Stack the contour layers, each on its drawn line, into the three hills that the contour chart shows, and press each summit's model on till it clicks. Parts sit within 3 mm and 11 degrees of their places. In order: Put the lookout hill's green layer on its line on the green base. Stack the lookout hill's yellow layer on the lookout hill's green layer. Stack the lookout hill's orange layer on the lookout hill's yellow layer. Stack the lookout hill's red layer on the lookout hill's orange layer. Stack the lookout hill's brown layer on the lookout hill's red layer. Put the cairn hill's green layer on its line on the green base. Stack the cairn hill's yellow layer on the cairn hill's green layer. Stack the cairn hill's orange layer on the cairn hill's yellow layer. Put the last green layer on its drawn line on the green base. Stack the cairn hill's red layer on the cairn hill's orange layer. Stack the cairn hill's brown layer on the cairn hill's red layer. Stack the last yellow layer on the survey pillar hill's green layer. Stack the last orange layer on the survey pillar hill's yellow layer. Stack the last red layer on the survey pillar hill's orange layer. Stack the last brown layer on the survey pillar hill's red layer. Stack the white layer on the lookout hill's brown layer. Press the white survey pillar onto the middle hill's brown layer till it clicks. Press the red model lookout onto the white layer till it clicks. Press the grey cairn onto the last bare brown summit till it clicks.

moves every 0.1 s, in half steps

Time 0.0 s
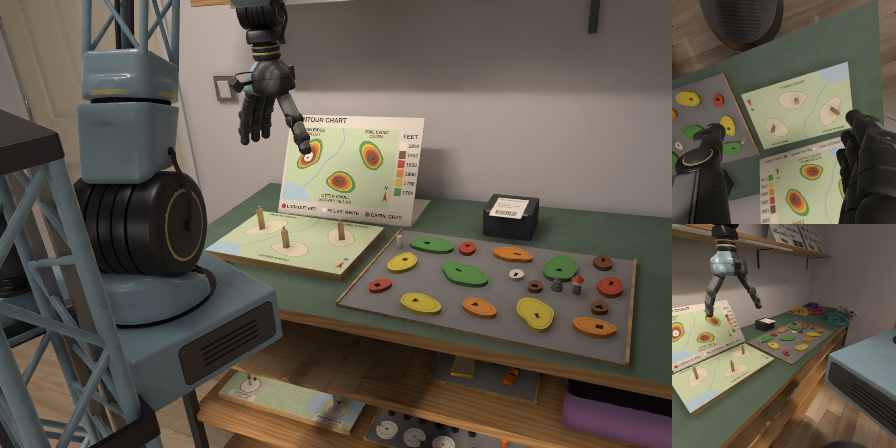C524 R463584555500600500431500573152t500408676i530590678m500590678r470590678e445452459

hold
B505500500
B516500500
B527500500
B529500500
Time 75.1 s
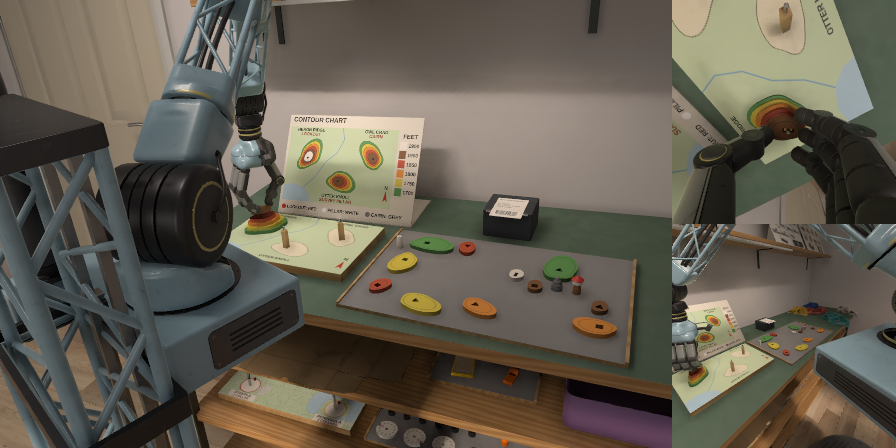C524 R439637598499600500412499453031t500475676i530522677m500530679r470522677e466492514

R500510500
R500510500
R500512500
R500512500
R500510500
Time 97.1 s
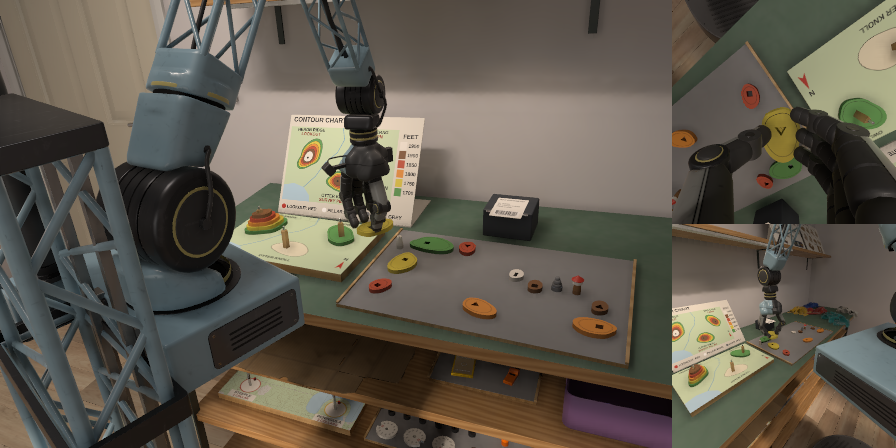C524 R510628538500600500450500587032t500471676i530517678m500526678r470526678e481464477

R451500586500420500500
R453500587500420500500
R454500586501420501500
R456502584501420501500
R457512580501422501500
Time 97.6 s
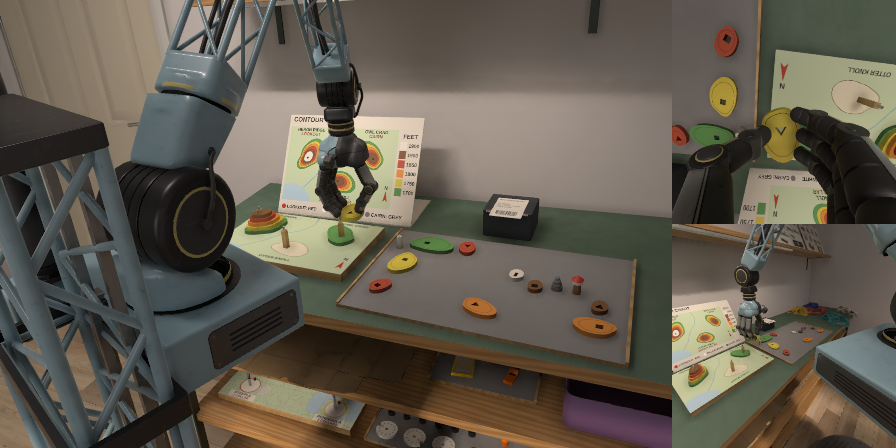C524 R498628559500600500406500533032t500471676i530517678m500526678r470526678e484471485

R461522573503428500500
R473530554503446500500
R483526533503464500500
R492516515500482500500
hold
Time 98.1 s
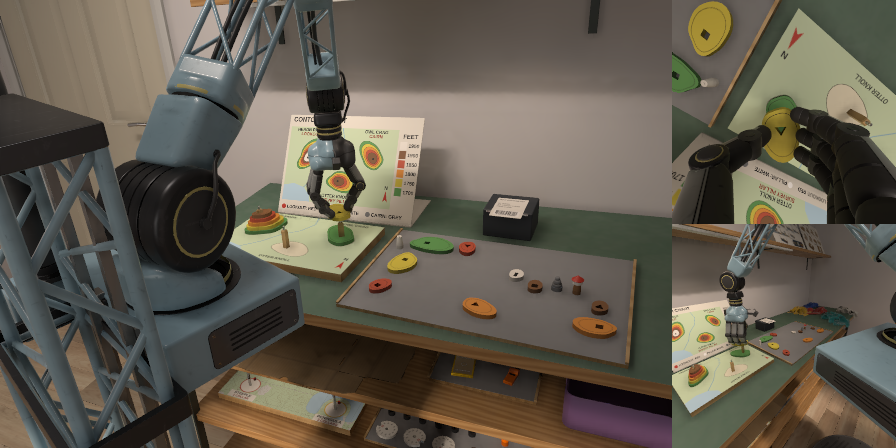C524 R491634572500600500400500491032t500471676i530517678m500526678r470526678e488479493

R499500499
hold
hold
R501502499
R503504500501500501500
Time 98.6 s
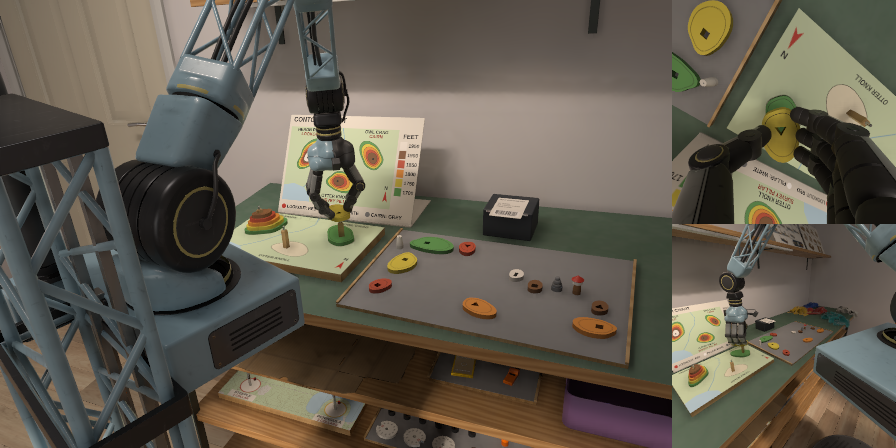C524 R491634572500600500400500491032t500471676i530517678m500526678r470526678e488479493

R503506500
R500508500
R499508499
R500510500
R500508500
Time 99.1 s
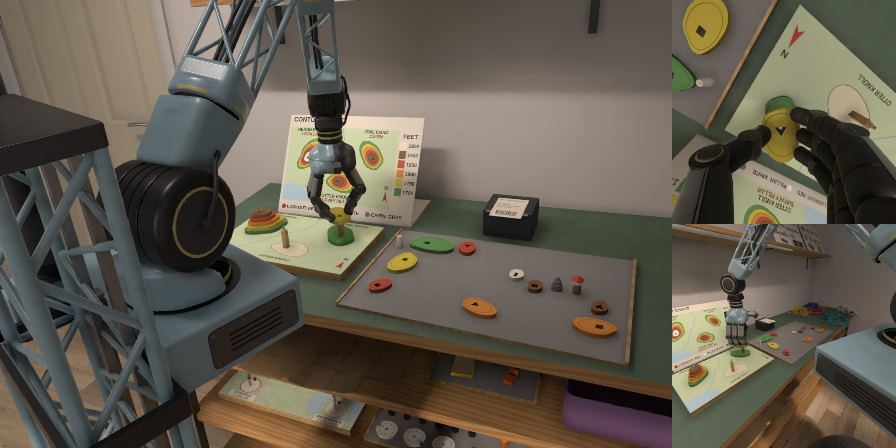C524 R491636572500600501400500491032t500471676i530517678m500526678r470526678e489480494

R500510500
R500508500
R501510499
R500508500
R499510499
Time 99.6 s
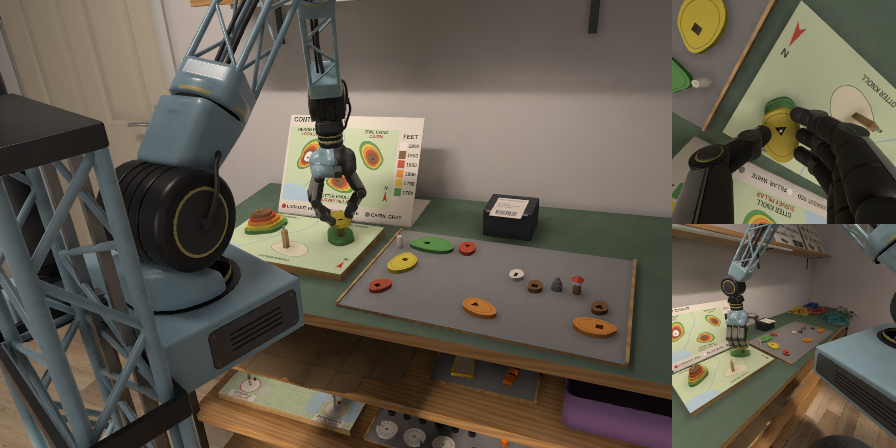C524 R491638572500600501400500491032t500471676i530517678m500526678r470526678e489482495

hold
R500504500
hold
hold
R500514500
R500526500
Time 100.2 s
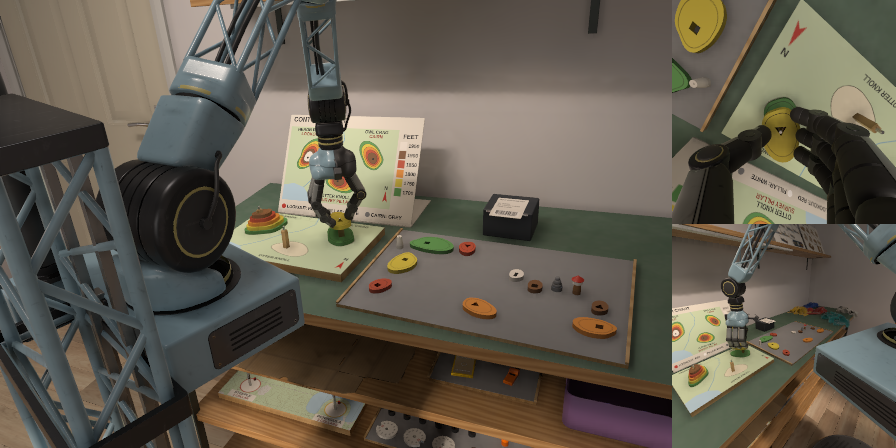C524 R491640572500600501400500491032t500471676i530517678m500526678r470526678e489483496

R500538500
R500536500
R500528500
R500518500
hold
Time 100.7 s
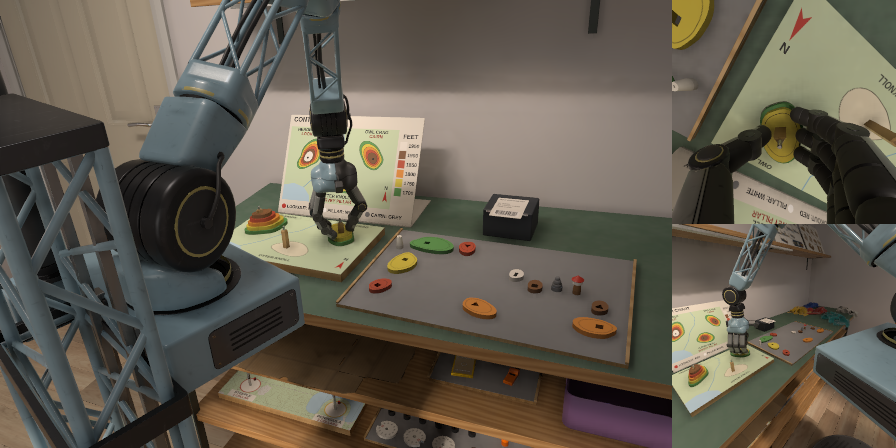C524 R491648572499600500400500491032t500471676i530516678m500526678r470526678e490487500

hold
Rt500506498i500498499m500496499r500498499
Rt500501499i500506500m500501499r500502500
R500500500t500496500i500512500m500505500r500506500
R500496500t500494500i500516500m500507500r500507500
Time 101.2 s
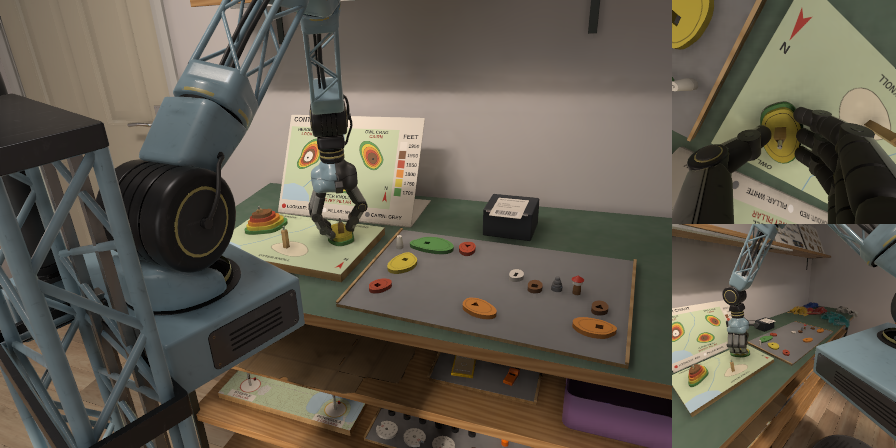C524 R491648572500600501400500491035t500470675i530523678m500528678r470529678e490487500

R500482500t500493500m500507500
R501466499t500495500i500507500m500504500
R503436497500502500500t500498500
R505418491500508500500
R520424475500524500500
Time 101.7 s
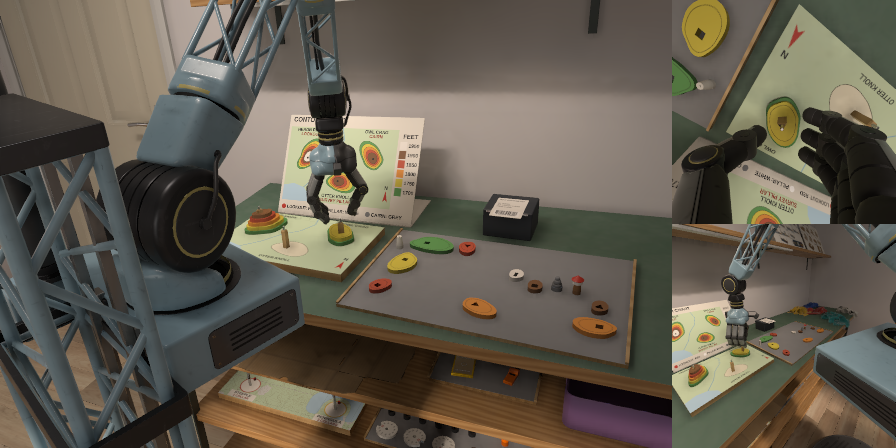C524 R492634571500600501400500494045t500464675i530533678m500533678r470533678e489480494

R536450455497544500500
R558478434497564500500
R571494416499576501500e491468462
R578498406500584500500e494470462
R579498405500584500500e498474463
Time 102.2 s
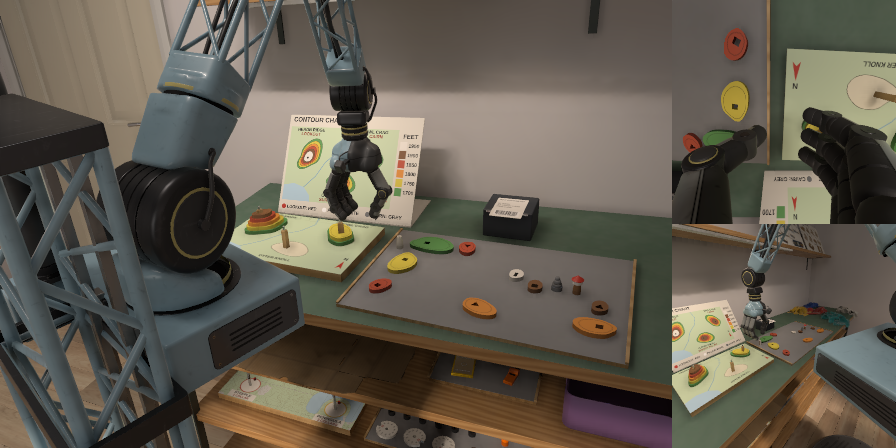C524 R508630552500600501415500553045t500464675i530533678m500533678r470533678e486471483

R579500405499584499500
R581502403499584501500
R579500402499584501500
R581500403500582500500
R579500405499582499500
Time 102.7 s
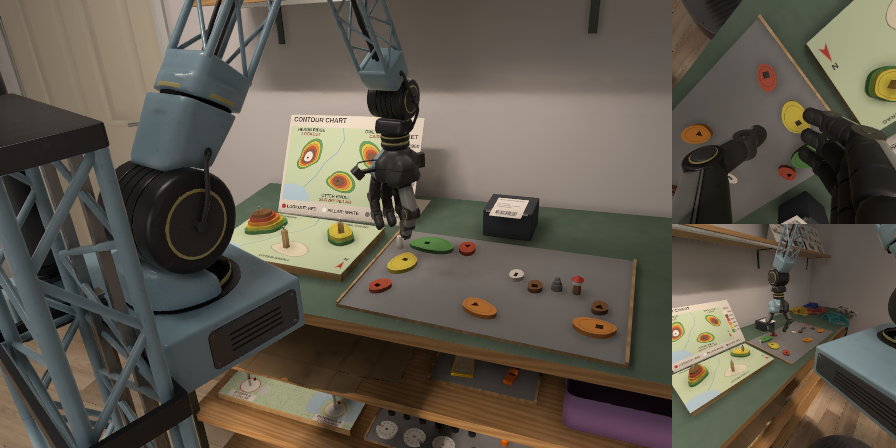C524 R528630527500600501473499596045t500464675i530533678m500533678r470533678e489466474

R579500404497582500500
R581500406497584500500
R579502405499584499500
R579514405499584499500
R578526406500582500500
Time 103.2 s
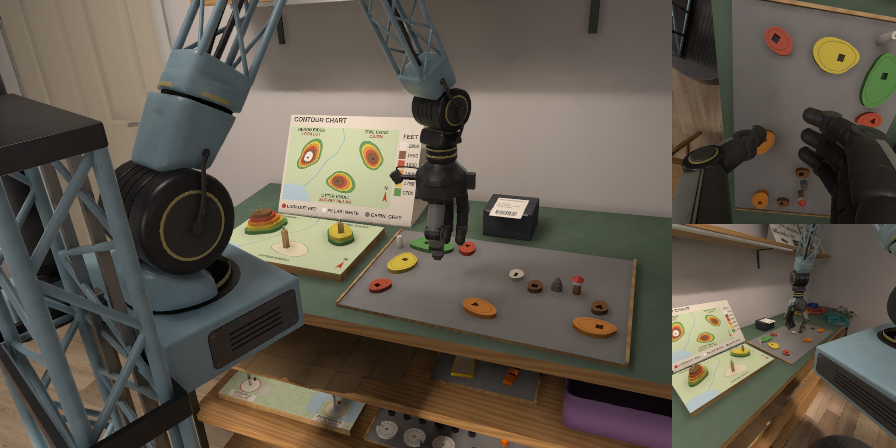C524 R548632503500600501545500589045t500464675i530533678m500533678r470533678e494466469

R574548410500580500500
R566558419499574499500e553540516
R548552438499556499500e543536518
R532536462499538499500
R515516481
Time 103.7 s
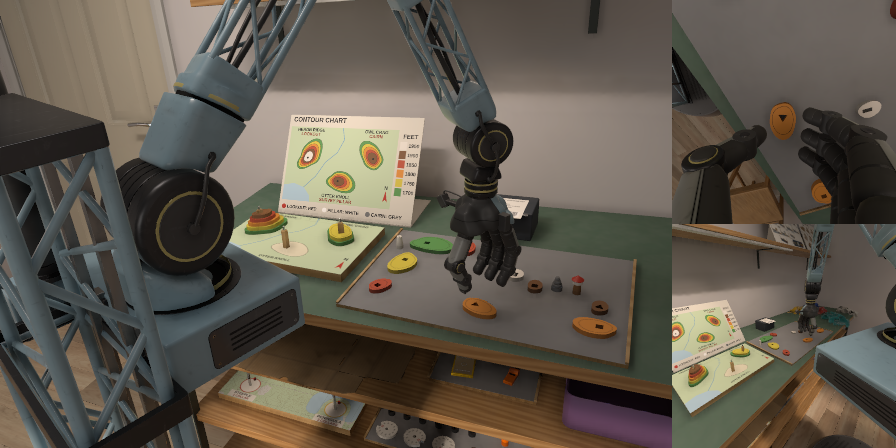C524 R561642488500600500582500557045t500464675i530533678m500533678r470533678e505474470

hold
R499500501500500500500
hold
hold
R499514501t500502500i500497500m500497500r500497500
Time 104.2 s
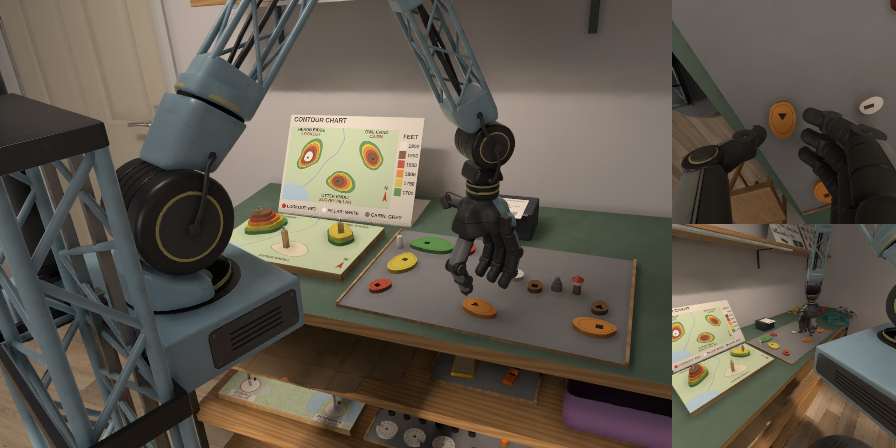C524 R562643487500600500584500555045t500464675i530533678m500533678r470533678e506474471

R499526501t500504500i500496500m500495500r500496500
R500540500
R503542500501500499500t500500501i500500501m500500501r500501500
R500536500t500503500i500498500m500499500r500499500
R500526500t500502500i500499500
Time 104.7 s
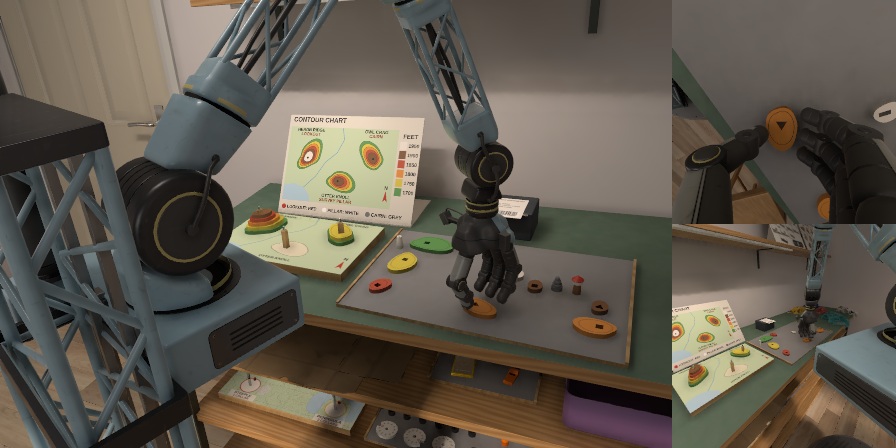C524 R562652488500600501583500555038t500468676i530529678m500530678r470530678e512479473

R499516499m500498499r500499500
R499512499t500501500m500499500
hold
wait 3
Rt500503500i500496500m500497500r500498500
Rt500504500i500495500m500495500r500496500
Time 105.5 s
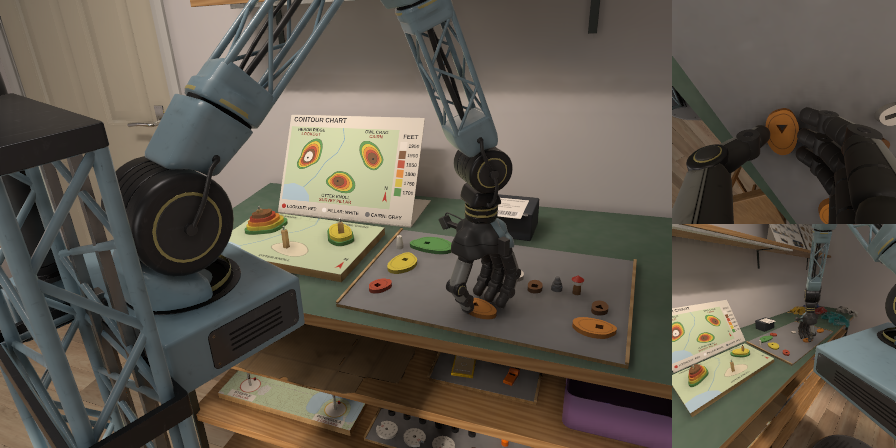C524 R562654488500600501583500555035t500469676i530528678m500528678r470529678e513481473

Rt500504500i500495500m500495500
Rt500504500i500495500m500501500r500496500
R500502500t500504500i500495500m500501500r500496501
Rt500504500i500495500
Rt500504500i500495500r500496500
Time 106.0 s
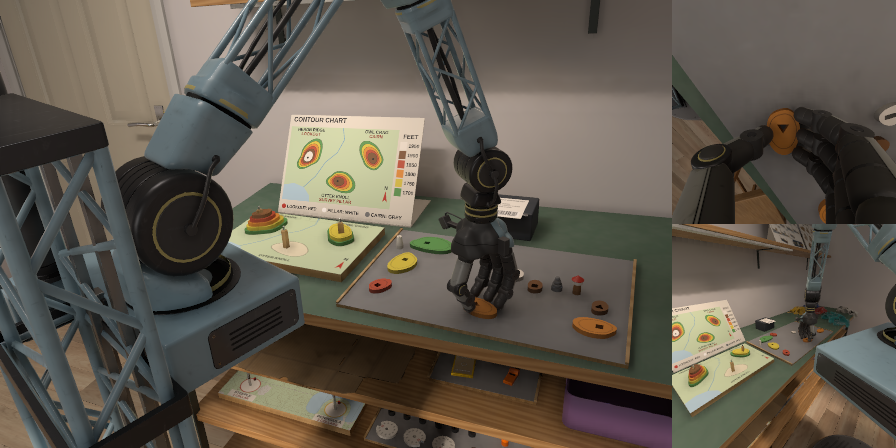C524 R562654488500600501583500555030t500474676i530520678m500527678r470523678e513481473

Rt500504500i500495500r500494500
R500502500t500504501i500495500
Rt500504501i500495500r500494500
Rt500505500i500500499r500493499
Rt500502499i500498499m500498500r500497499
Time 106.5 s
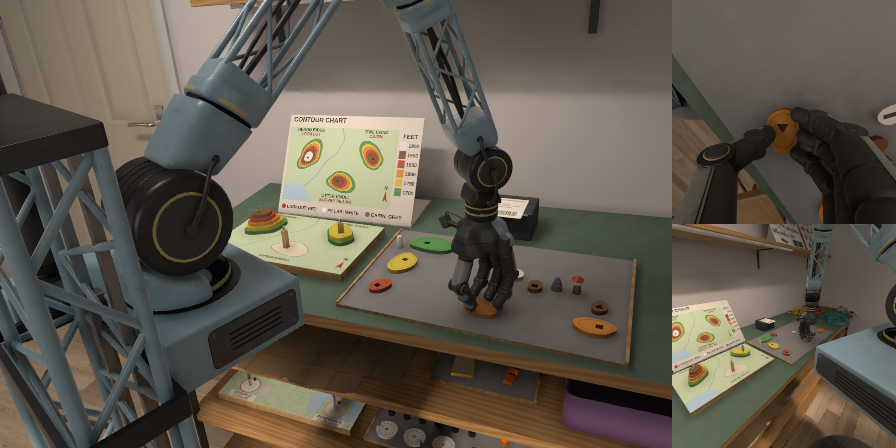C524 R562654488500600500583500555026t500477677i530517678m500527678r470520679e513481473

R500502500t500505498i500496498m500497499r500495498
Rt500508496i500494498m500495498r500494497
Rt500508497m500496499
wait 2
R499484501500498500500
R495464506500494500500
R481430523500476500500
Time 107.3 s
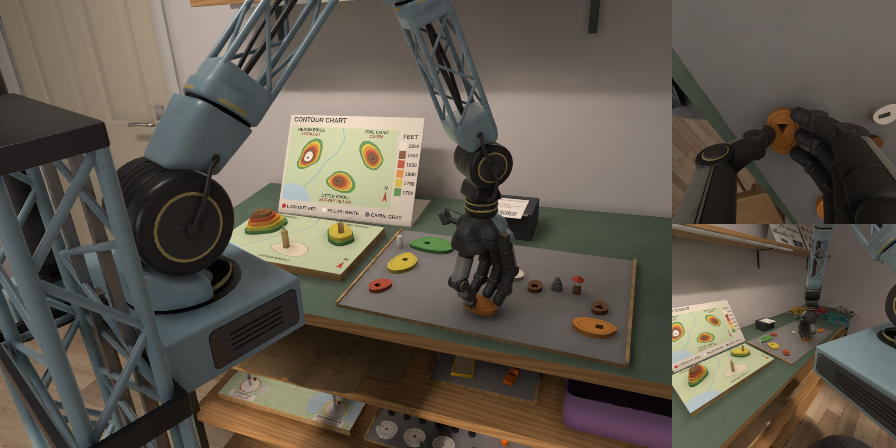C524 R562651488500600501582499557024t500477676i530517678m500524678r470520679e511479472

R464410543500458500500
R446400567499436499500
R430408582499422499500
R422436594499414501500
R421466598499414501500
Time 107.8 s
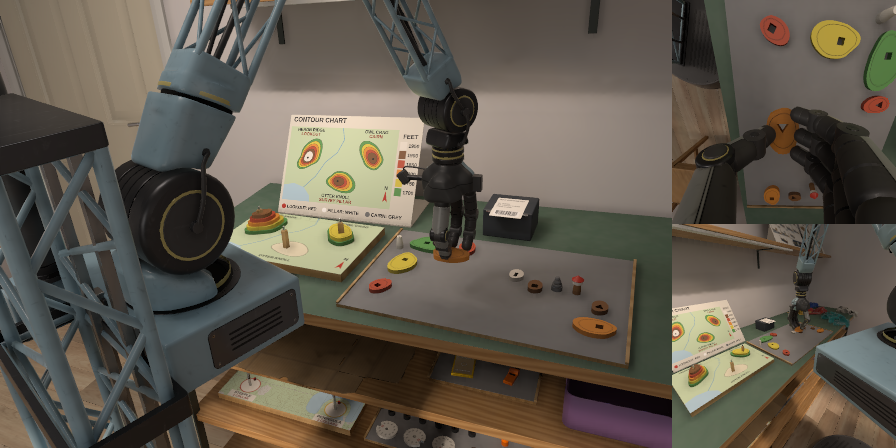C524 R547629505501600501540499591024t500477676i530517678m500524678r470520679e493465468

R422490600499414501500
R419498600499414501500
R418500598500414500500
R419500597501414501500
R419500597501414501500e489512530
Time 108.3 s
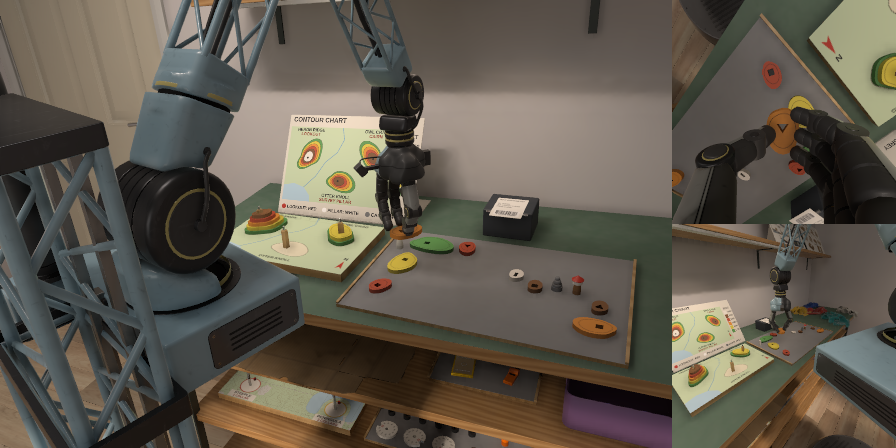C524 R527628530501600500466500594024t500477676i530517678m500524678r470520679e488465473

R421500596501414501500
R419500600500414500500
R421500598500416500500
R421500598501416501500
R422500594501416501500
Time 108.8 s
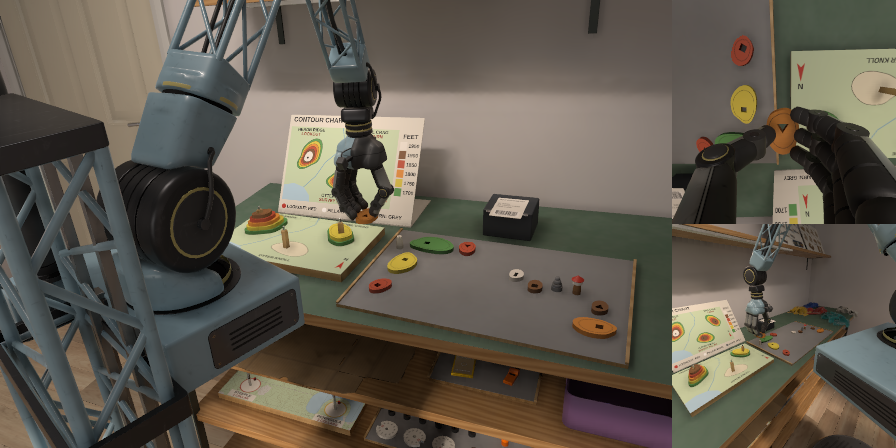C524 R507628554500600500411500545024t500477676i530517678m500524678r470520679e486470482

R426512590501418501500
R433522582501424501500
R452528562501442501500
R471526538503462500500
R485516516503482500500
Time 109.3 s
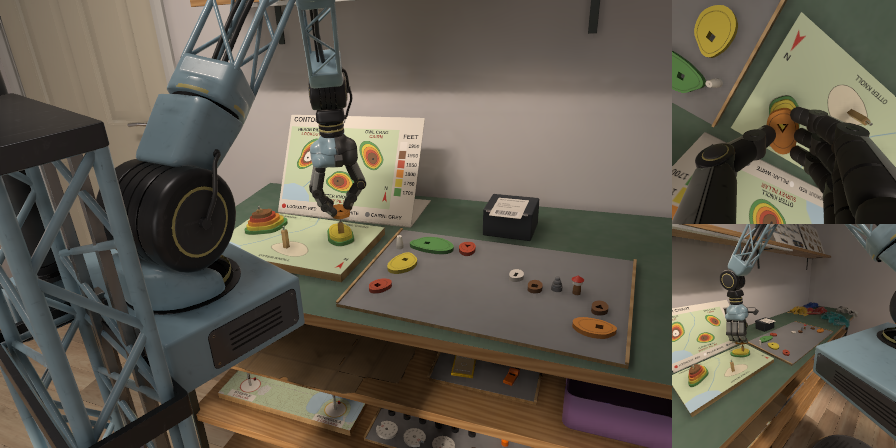C524 R492633572500600500401500489024t500477676i530517678m500524678r470520679e489479493

hold
hold
R501500499500500500500
hold
R500500500
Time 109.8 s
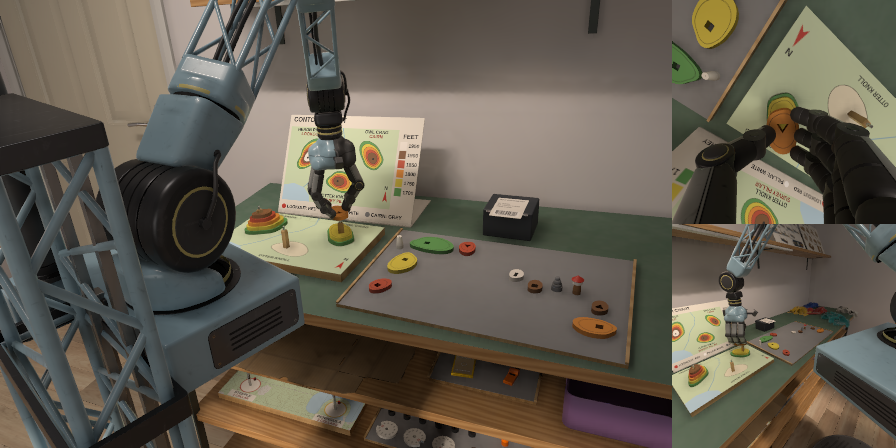C524 R491634573500600500401500486024t500477676i530517678m500524678r470520679e489480493

R500500500
R500502500
R500506500
R501508499
R501510499
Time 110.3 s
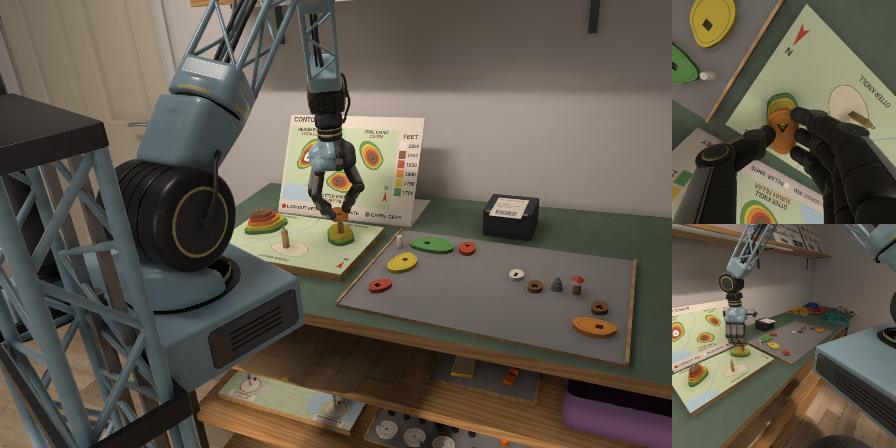C524 R492635573500600500401500486024t500477676i530517678m500524678r470520679e489480494

R500512500
R500512500
R500510500
R501510499
R500510500
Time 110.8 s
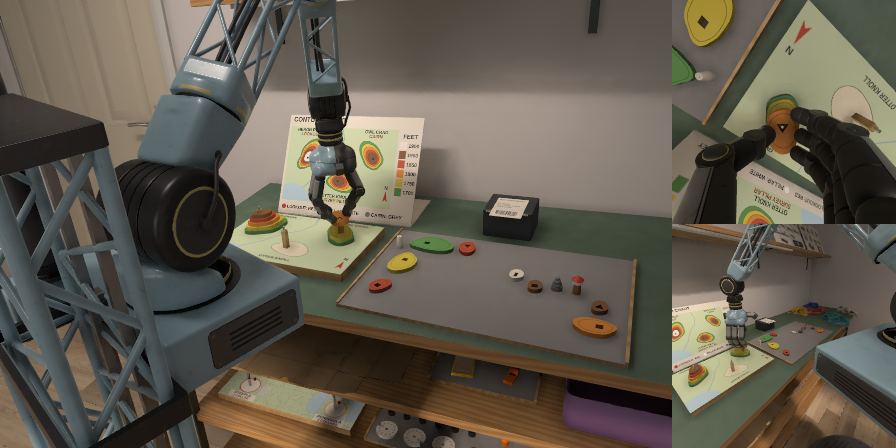C524 R492638573500600500401500486024t500477676i530517678m500524678r470520679e490482495

R500512500
R500512500
R500512500
R500510500
R500510500
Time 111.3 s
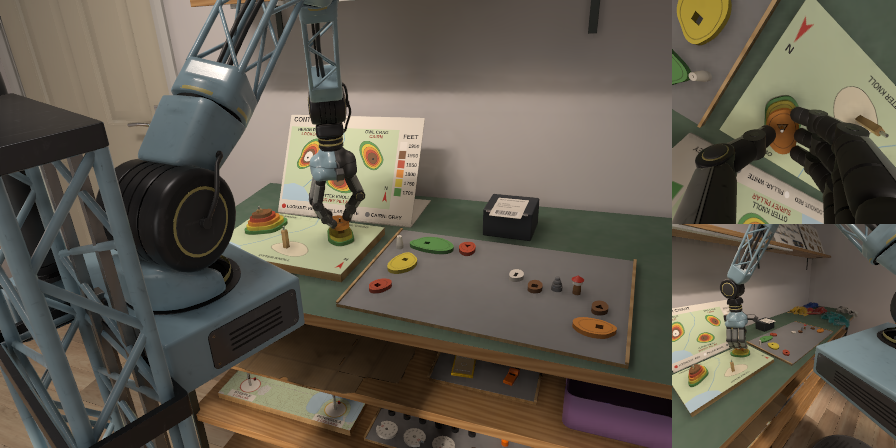C524 R492641573500600500401500486024t500477676i530517678m500524678r470520679e490484497

R500510500
R500510500
R500510500
R500512500
R500512500
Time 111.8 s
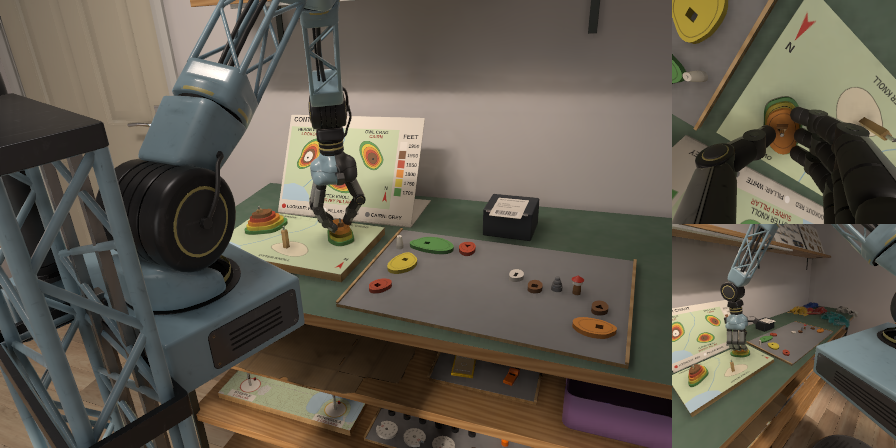C524 R492643573500600500401500486024t500477676i530517678m500524678r470520679e490485498

R500512500
R500510500
R500508500
hold
R500500500
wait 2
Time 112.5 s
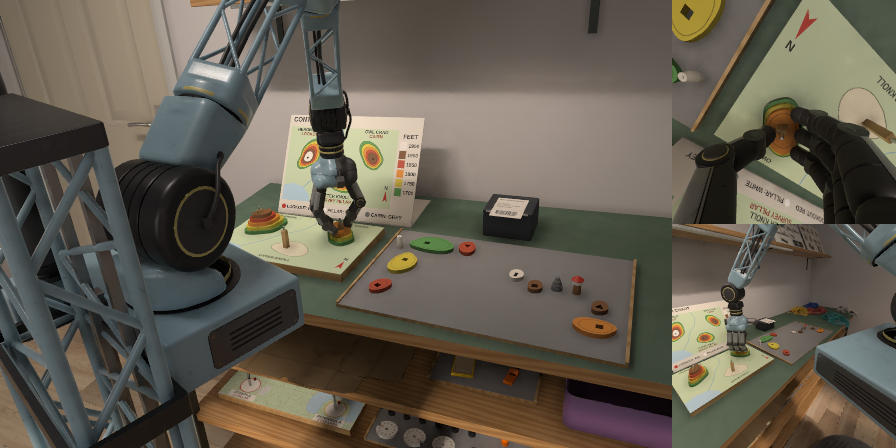C524 R492645573500600500401500486024t500477676i530517678m500524678r470520679e491486499

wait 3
Rt500506498i500497499m500500499r500496499
R500498500500498500500t500496499i500508500m500507500r500506499
Rt500483500i500516500m500514501r500517500
R500494500t500479500i500525500m500518501r500515500
R501482499t500481500r500518500
R501466499500502500500t500489500i500513500
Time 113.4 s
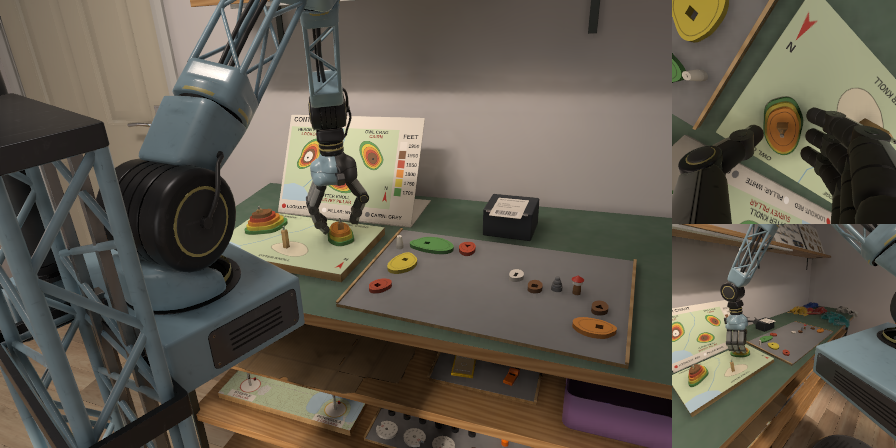C524 R492643573500600500401500485060t500458676i530540678m500541678r470539678e491485499

R504442498500506500500
R511426497500514500500
R528436493500534500500
R546464488499556501500
R566490487499574501500
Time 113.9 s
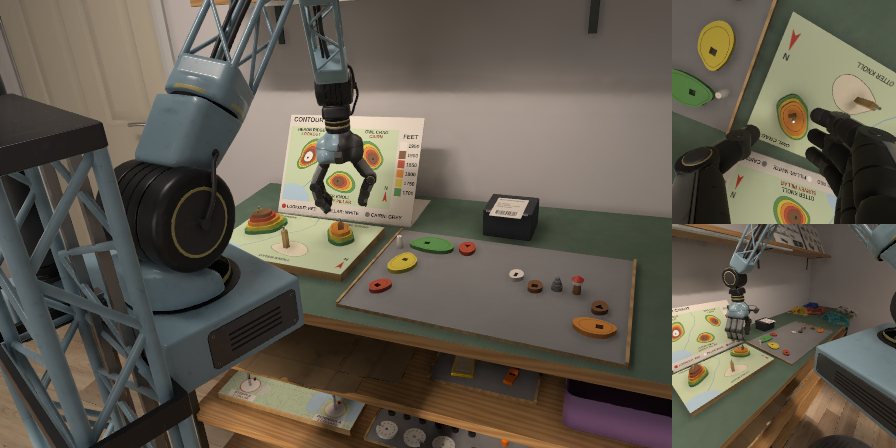C524 R498630571500600500401500514064t500455676i530543678m500543678r470543678e488478491

R576498485500582500500
R580500481499586499500
R580500481500586500500
R580500484500586500500
R580500481500586500500
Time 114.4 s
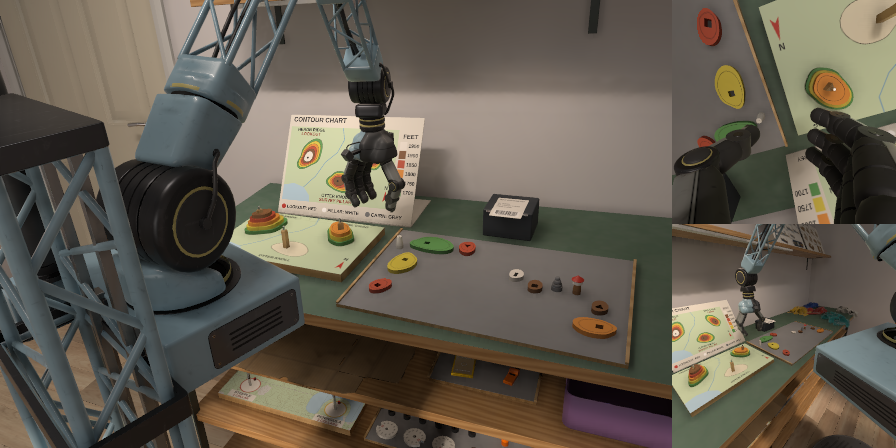C524 R519630567500600500438500578064t500455676i530543678m500543678r470543678e489478491

R580500481500586500500
R581502482500584500500
R581514482499584499500
R579528482499584499500
R573548483500584500500e510538536
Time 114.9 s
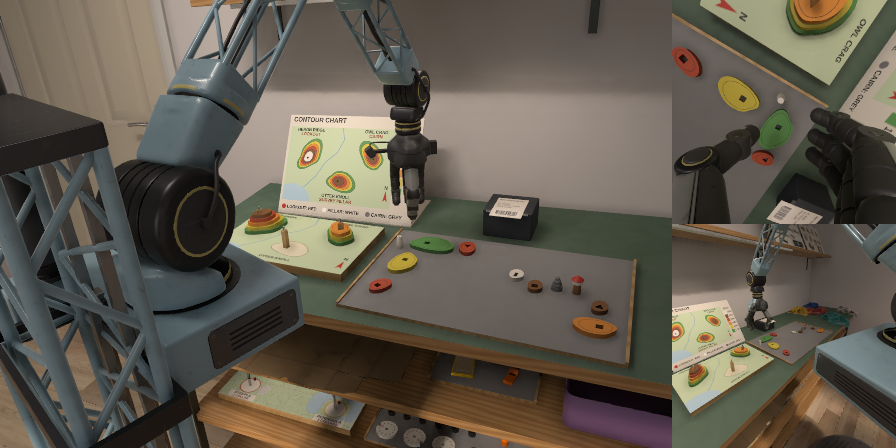C524 R539633563499600500509500600064t500455676i530543678m500543678r470543678e492482494

R567558486501578499500e514544538
R549552488501558499500e513540531
R531536493500538497500e509528519
R515516495501518499500e502512510
R504504498501506499500e499504504
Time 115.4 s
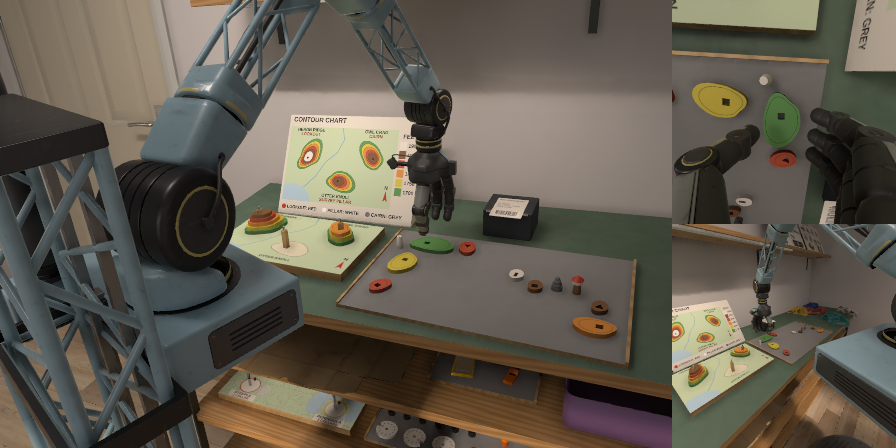C524 R548643561500600500546500589064t500455676i530543678m500543678r470543678e495490501

Re499500501
hold
R500500500
R500508500t500504500i500496500m500496500r500496500
R501520499t500502500i500499500m500499500r500499500
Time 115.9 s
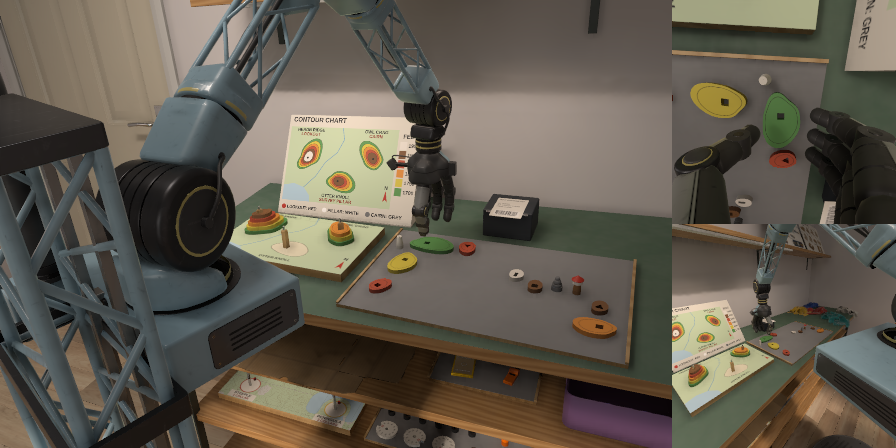C524 R548644561500600501546499589062t500456676i530542678m500541678r470542678e494490501

R500532497t500505499i500497499m500497499r500497499
R500542497t500502500i500497500m500498500r500498500
R499540499t500502500i500499500m500499500r500499500
R500532500t500504500i500497500m500497500r500498500
R500522500t500501500i500499500m500499500r500500501
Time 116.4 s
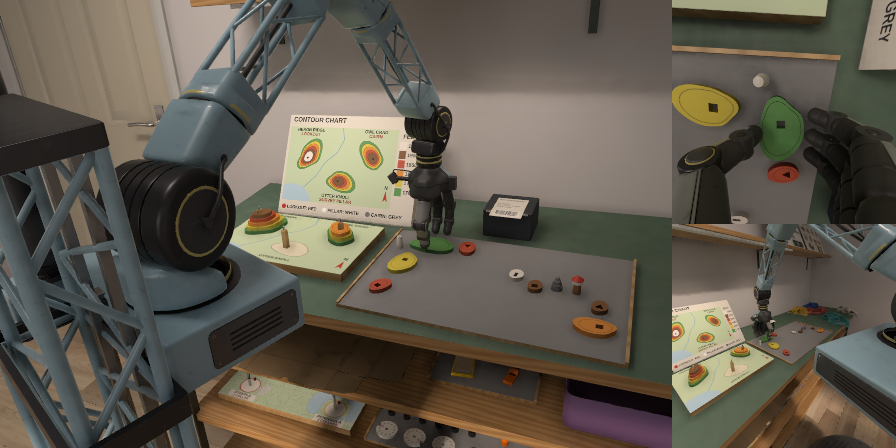C524 R548653560500600501546500589055t500460676i530539678m500539678r470540678e497496504

R500514500r500499500
R500506500t500499500r500499500
R500502500
Rt500499500
hold
Rt500499500
Rt500501500i500498500m500499500r500498500
Rt500505500i500495500m500495500r500495500
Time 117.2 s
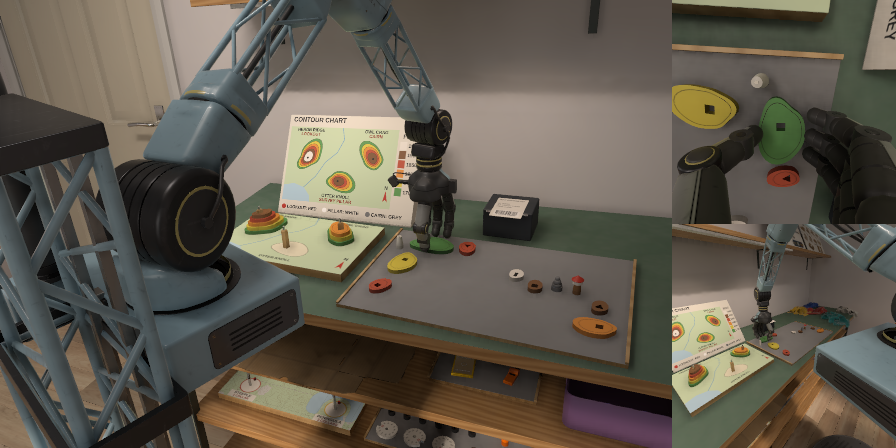C524 R548654560500600501546499589055t500460676i530538678m500538678r470538678e498497504

Rt500508500i500491500m500492500r500492500
Rt500511500i500489500m500489500r500489500
Rt500512500i500488500m500488500r500488500
Rt500512500i500488500m500492500r500488500
Rt500502499i500500499m500499499r500499499
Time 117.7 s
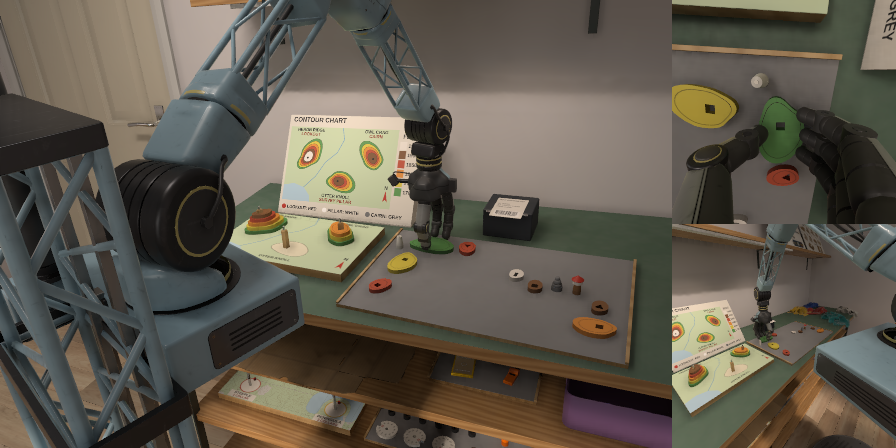C524 R548654560500600501546499589042t500466677i530524679m500531679r470529680e498497504

Rt500505498i500501499m500497498r500498498
Rt500508497i500500499m500496498r500497498
R500502500t500509497i500499499r500496498
Rm500495499r500495499
hold
R500500500
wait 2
R497484500
R492462500
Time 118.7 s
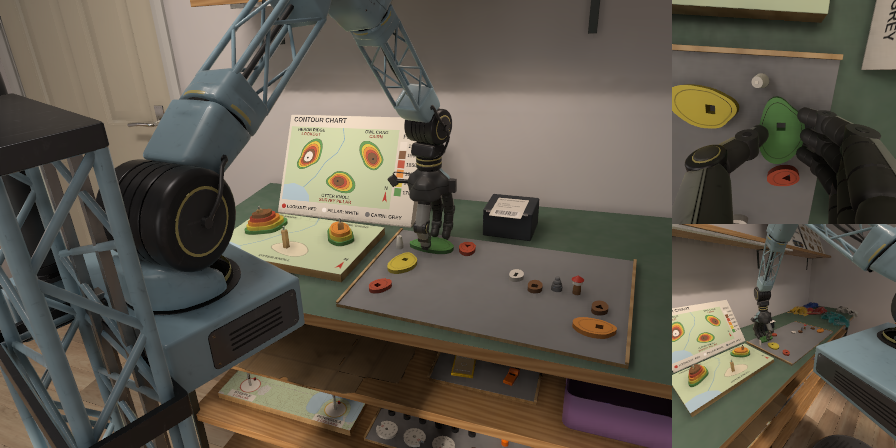C524 R548653560500600501546499589042t500467676i530526677m500532678r470530678e497496504

R470430500500502500500
R443408500499506501500
R411400502499506499500
R385408504499508499500
R371436501499508501500
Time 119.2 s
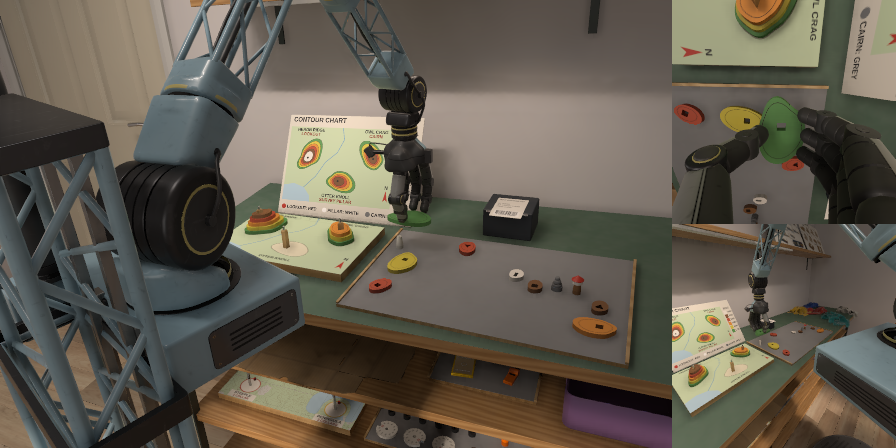C524 R532632561501600501549499587042t500467676i530526677m500533678r470530678e482480497

R368464502499508501500
R370488503499508501500
R369496504499508501500
R370498503499508501500
R371500501499508501500
